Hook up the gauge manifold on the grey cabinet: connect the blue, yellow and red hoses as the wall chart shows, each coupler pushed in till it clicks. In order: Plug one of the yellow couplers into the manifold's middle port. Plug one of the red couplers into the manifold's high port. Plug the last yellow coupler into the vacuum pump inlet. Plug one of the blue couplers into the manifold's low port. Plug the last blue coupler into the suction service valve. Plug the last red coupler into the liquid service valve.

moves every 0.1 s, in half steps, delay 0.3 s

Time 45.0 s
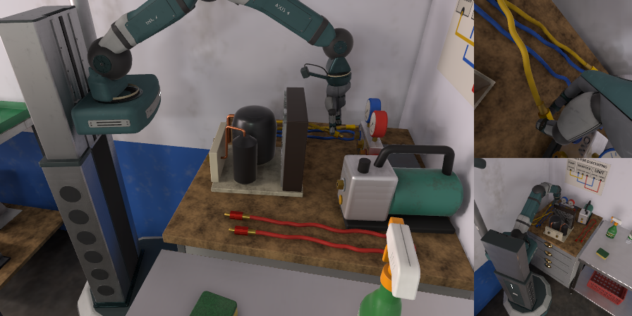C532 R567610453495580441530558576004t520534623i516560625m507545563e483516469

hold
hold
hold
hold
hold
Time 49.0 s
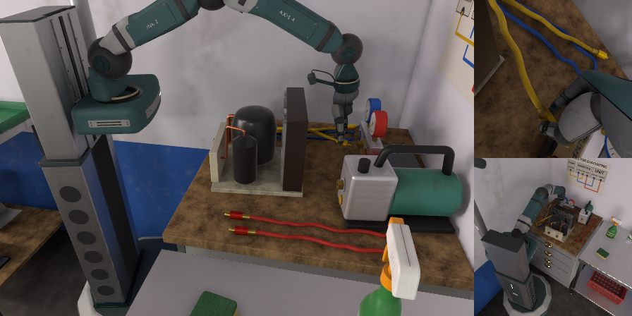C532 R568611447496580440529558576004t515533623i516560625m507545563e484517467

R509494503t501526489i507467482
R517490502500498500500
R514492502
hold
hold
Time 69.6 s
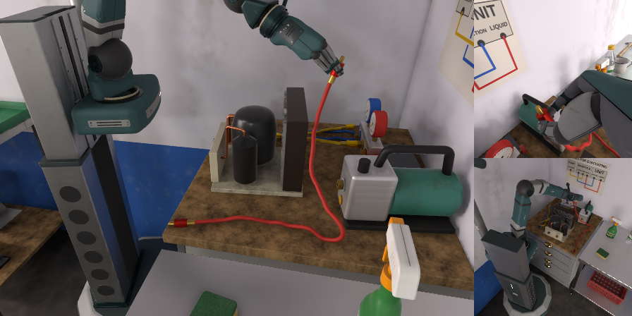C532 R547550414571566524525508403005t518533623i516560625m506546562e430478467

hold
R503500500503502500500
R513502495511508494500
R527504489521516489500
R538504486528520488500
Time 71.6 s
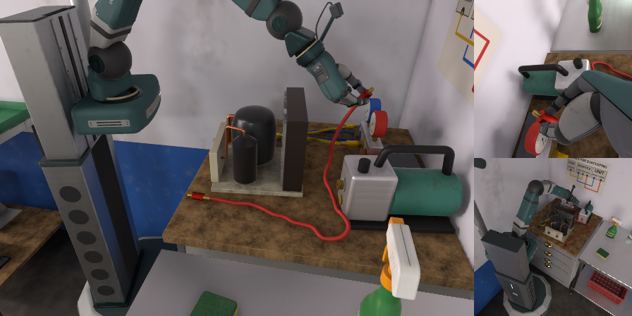C532 R566572425581550531495558419005t513533624i516559625m506546562e452487462

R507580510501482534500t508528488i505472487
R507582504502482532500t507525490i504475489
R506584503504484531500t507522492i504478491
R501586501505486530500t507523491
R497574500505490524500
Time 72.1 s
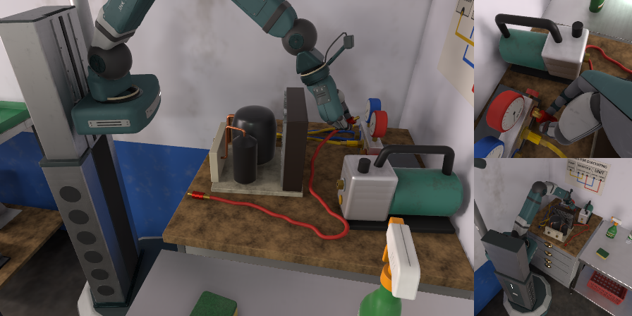C532 R565593432558569543490558419005t514533624i516559625m506546562e463496459

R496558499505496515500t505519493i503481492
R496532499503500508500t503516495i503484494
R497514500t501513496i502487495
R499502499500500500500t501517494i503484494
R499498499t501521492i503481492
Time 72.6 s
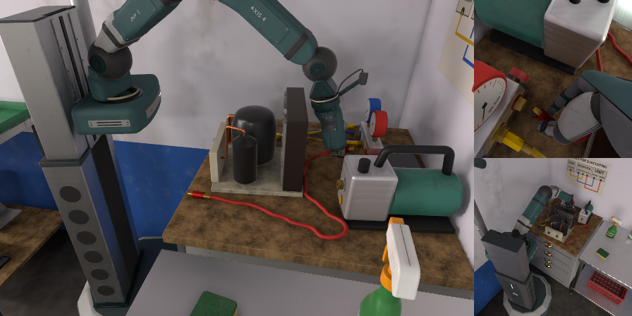C532 R565610432541577549485559421005t518532624i516559625m506546562e473507456

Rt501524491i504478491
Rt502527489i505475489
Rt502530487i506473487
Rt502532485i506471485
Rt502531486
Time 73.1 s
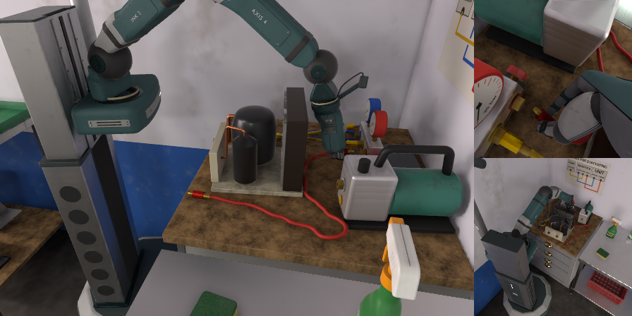C532 R564611432541577549485559421005t518532624i516559625m506546562e474507456

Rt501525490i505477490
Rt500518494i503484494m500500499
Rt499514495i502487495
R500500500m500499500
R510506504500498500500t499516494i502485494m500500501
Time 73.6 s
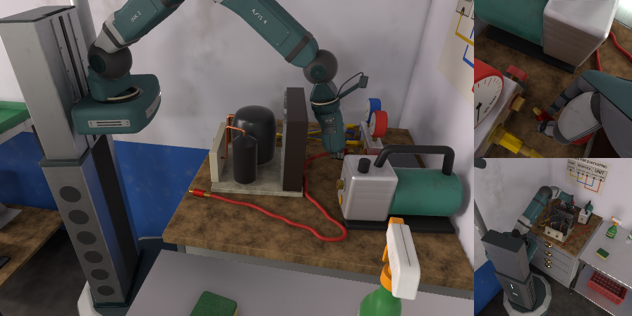C532 R564611432541577549485559421006t518532624i516559625m506546562e474507456

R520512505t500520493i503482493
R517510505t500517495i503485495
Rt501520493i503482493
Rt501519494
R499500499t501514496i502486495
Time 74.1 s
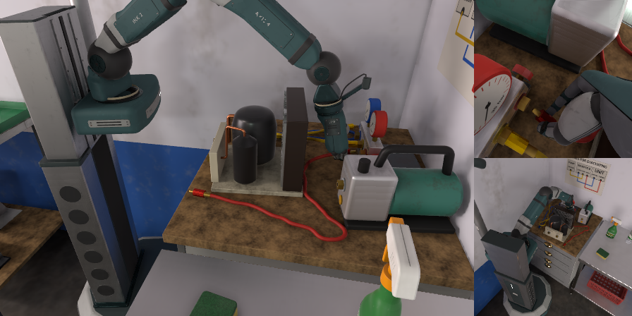C532 R567612433540577550486559420006t516532624i516559625m506545562e476509456

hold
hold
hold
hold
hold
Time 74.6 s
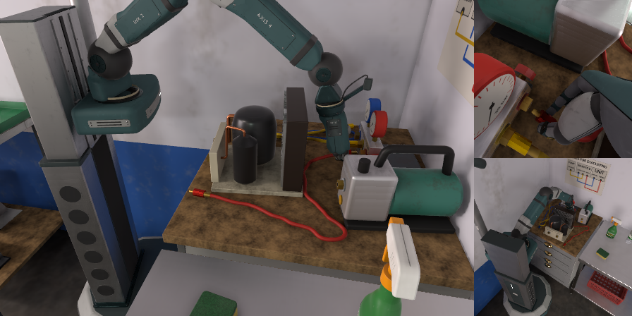C532 R568612433540577550486559420006t516531624i516560625m506545562e476509456

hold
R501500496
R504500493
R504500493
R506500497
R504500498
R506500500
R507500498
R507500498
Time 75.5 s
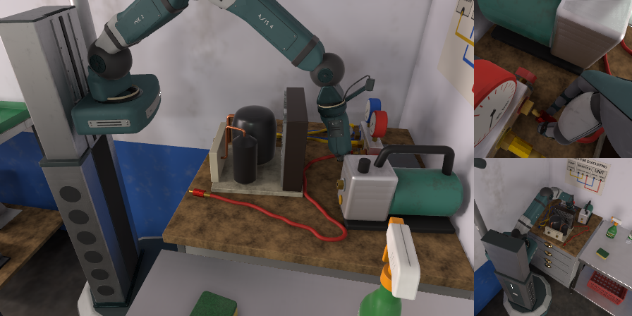C532 R569612432540577550486559420006t516531624i516560625m506545562e476511455

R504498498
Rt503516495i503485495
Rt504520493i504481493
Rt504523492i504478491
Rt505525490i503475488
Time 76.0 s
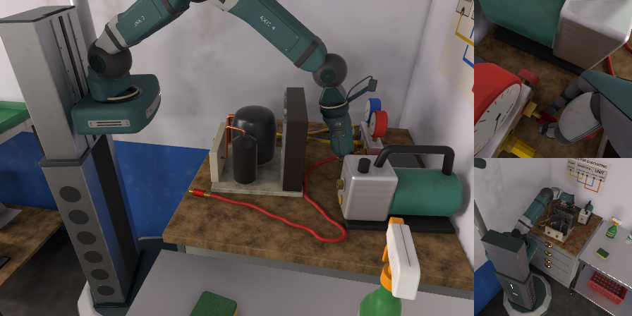C532 R570613432540577550486559420006t514532624i516560625m506545562e477511455

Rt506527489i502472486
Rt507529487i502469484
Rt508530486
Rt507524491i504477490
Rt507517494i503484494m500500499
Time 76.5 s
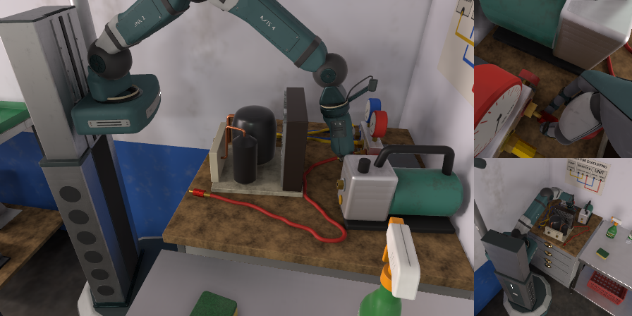C532 R570612432540577550486559420005t513533624i517559625m506545562e477511455

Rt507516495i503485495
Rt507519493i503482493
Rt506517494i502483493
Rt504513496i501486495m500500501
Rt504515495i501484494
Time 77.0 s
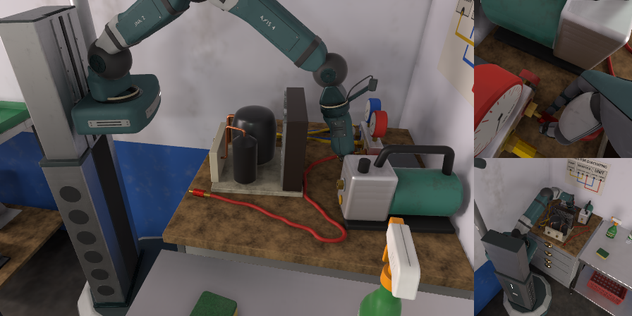C532 R570612432540577550486559420005t514533624i517560626m506545562e477511455

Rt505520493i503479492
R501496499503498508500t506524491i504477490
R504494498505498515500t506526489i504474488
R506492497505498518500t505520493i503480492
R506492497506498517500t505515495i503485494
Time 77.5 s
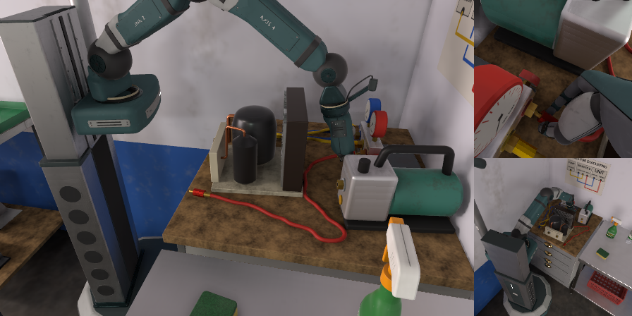C532 R570612432540577550486559420005t515533624i517560626m506545562e478512455

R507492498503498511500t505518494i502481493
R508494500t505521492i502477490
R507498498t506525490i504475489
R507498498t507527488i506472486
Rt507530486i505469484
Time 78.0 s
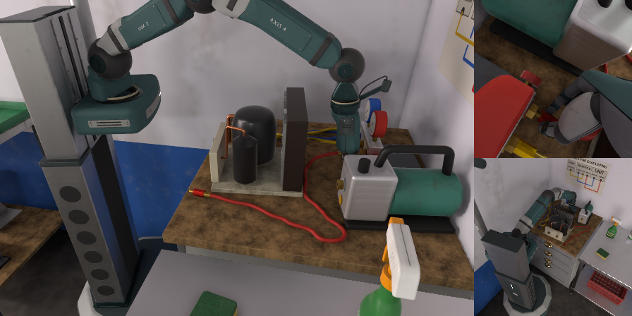C532 R571611431528579554480560423005t515533624i516560625m507545562e481518454

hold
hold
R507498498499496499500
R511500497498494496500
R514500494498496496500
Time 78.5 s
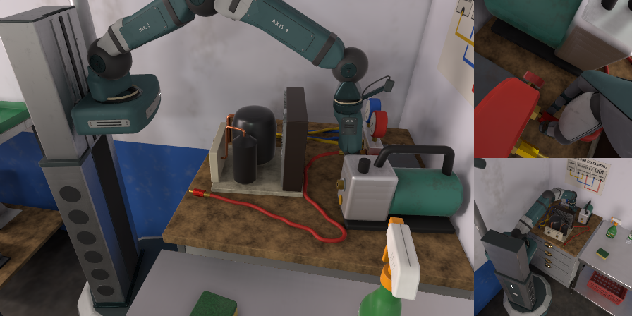C532 R571611431528579554480560423004t515534623i516560625m507545562e481519453

R515498495
R520498497
R520500497
R518500498
R513500498t510530487
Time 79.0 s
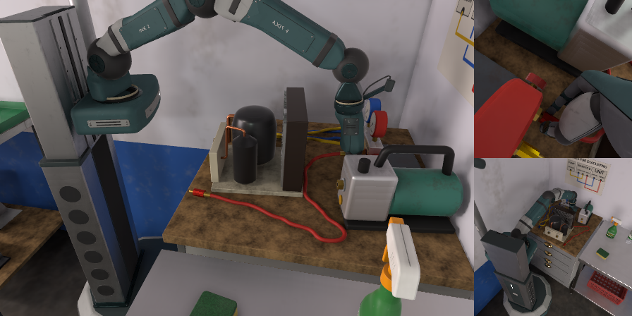C532 R572611431527579554482560422004t513534623i516560625m507545562e482520453

hold
hold
R507500498t506516495i503484494
R503500500t500500499i500499500
R499500501t500498500i500502500
R493500502t500496500i499504500
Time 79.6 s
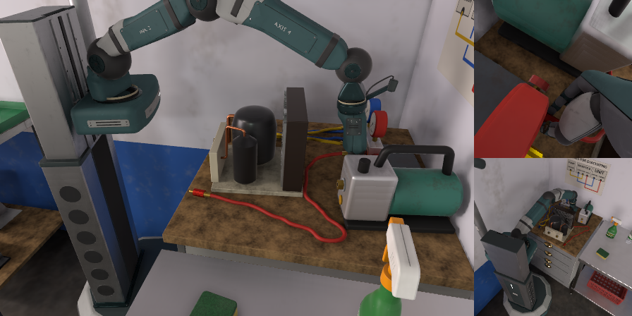C532 R573611430527579554482560422004t512534623i516560625m507545562e482521453

R493500502t501493500i500506499m500500502
R494496500t502493501i500507500m500498506
R489482495t502496501i500504500m500499504
R480462489500502500500t502499501m500499507
R474440492i500499500m500500503
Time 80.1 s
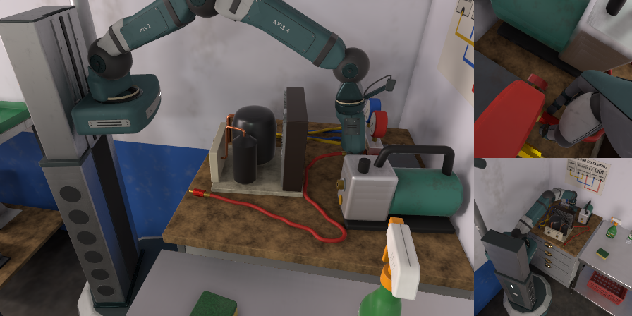C532 R572611431528579554483559421014t513528623i515566625m507545564e481519453

R473428499500502500500
R469426504m500500502
R466434507
R476458505
Rm500500502
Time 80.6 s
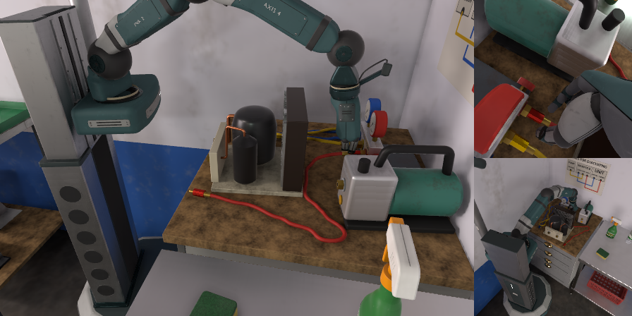C532 R567598430529579553482559422016t515525625i515568625m507544570e474508455

Rm500500502
hold
R502500504t500494500i500506500
R507498528498496493500
R515498555494490486500
